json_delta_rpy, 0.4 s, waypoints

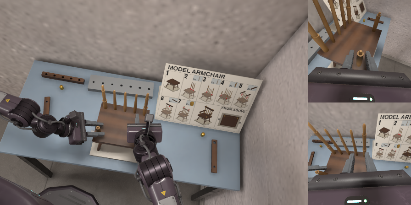R 504 -217 315, 73 35 -59, 43 -90 0, 26. L 432 -79 211, 48 -68 -55, -82 -58 -1, 29. Base. Camera 147 -315 1191, 44 9 -89, 39 -91 10

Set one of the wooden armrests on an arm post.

{"right": {"position": {"x": 0.1, "y": 0.0, "z": 0.2}}, "left": {"position": {"x": -4.2, "y": 5.3, "z": 2.0}}, "base": {"forward": 0.1, "left": 0.0, "turn_left": 0.0}}
